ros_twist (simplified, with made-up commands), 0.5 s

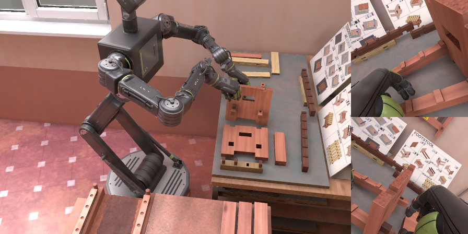R 481 67 952, 19 15 -97, 94 26 22, 12, tips 15 28 124, 16 66 125, 6 43 74, -10 40 66, -22 39 59. L 467 233 854, 8 -23 -97, -95 -32 0, 37, tips 14 -20 124, 23 -73 125, 6 -73 125, -10 -40 63, -22 -40 56. Base. Camera 822 -1212 1972, -34 68 -65, 91 41 -4

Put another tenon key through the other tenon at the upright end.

right_twist: {linear: {x: 0.105, y: -0.128, z: -0.007}, angular: {x: 0.06, y: 0.14, z: 0.02}}
right_gripper: {position: 0.015}
right_thumb: {thumb_x: 0.000, thumb_y: 0.000, thumb_z: 0.000}
right_index: {index_x: 0.000, index_y: 0.000, index_z: 0.000}
right_middle: {middle_x: 0.000, middle_y: 0.000, middle_z: 0.000}
right_ring: {ring_x: 0.000, ring_y: 0.000, ring_z: 0.000}
right_little: {little_x: 0.000, little_y: 0.000, little_z: 0.000}
left_twist: {linear: {x: -0.003, y: 0.008, z: 0.051}, angular: {x: 0.00, y: 0.00, z: 0.00}}
left_gripper: {position: 0.037}
left_thumb: {thumb_x: 0.000, thumb_y: 0.000, thumb_z: 0.000}
left_index: {index_x: 0.000, index_y: 0.000, index_z: 0.000}
left_middle: {middle_x: 0.000, middle_y: 0.000, middle_z: 0.000}
left_ring: {ring_x: 0.000, ring_y: 0.001, ring_z: 0.006}
left_little: {little_x: 0.000, little_y: 0.001, little_z: 0.005}
cmd_vel: {linear: {x: 0.000, y: 0.000}, angular: {z: 0.000}}
